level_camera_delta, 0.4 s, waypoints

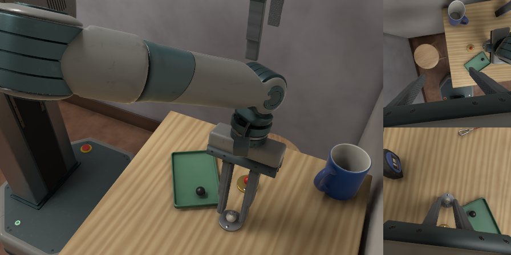R 78 635 423, -11 96 -25, -89 2 46, 34. L 141 398 670, 0 100 0, -43 0 -90, 128. Camera 668, 0 70 72, 100 0 0

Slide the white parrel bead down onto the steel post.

R503410508500500500500 L500500500500500500500
